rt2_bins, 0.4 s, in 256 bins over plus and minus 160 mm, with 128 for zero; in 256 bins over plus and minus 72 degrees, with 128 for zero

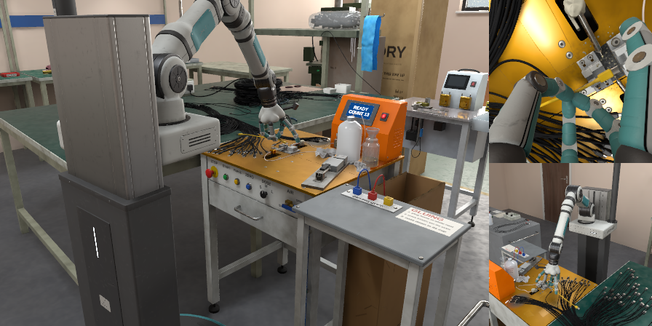R 711 121 817, 26 -4 -97, -96 13 -26, 0, tips 0 -7 135, 89 -29 145, 5 7 136, -6 5 135, -89 -29 145. Base. Camera -571 -832 1277, 71 62 -33, 66 -75 -1

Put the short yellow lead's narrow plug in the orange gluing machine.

0 126 126 121 126 128 131 255 128 128 128 128 128 128 128 128 128 128 128 128 128 128 128 128 128 128
